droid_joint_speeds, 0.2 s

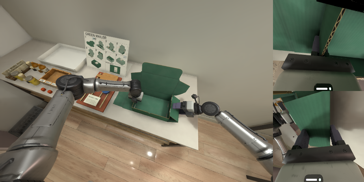R joints 61 51 -78 98 112 -50 29, 515 -164 906, 1 75 -66, -1 -66 -75, 64. L joints 75 31 -98 95 76 -75 66, 520 119 844, 0 -3 -100, -1 -100 3, 3. Torso joints 416. Base. Head 18 58. Camera 226 21 1471, 51 16 -85, 31 -95 0

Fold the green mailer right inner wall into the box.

[0.34, -0.15, -0.32, 0.13, -0.32, 0.06, 0.52, 0.33, 0.00, 0.00, 0.00, 0.00, 0.00, 0.00, 0.01, 1.00, 0.000, 0.000, 0.000, 0.00, 0.00, 0.00]
